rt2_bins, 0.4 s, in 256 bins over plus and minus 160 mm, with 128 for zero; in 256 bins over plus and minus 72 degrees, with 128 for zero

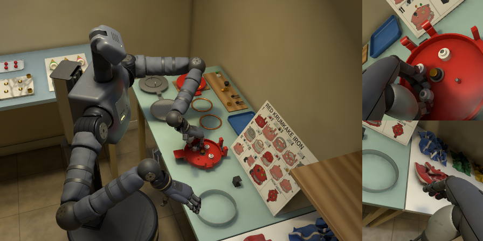R 450 -400 213, 0 0 -100, 99 17 0, 96, tips 15 -12 123, 21 106 124, 4 106 125, -13 107 122, -28 104 102. L 440 66 35, 0 0 -100, -86 -50 0, 16, tips 15 -31 124, 24 -62 126, 6 -62 125, -10 -42 56, -22 -41 51. Base. Camera 559 -1180 1295, -11 74 -66, 98 18 4

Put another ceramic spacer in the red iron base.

0 128 128 128 128 128 128 0 128 128 128 128 128 128 128 128 128 128 128 128 128 128 128 128 128 125 128 128 128 253 128 128 128 128 128 128 128 128 128 128 128 128 128 128 128 128 128 128
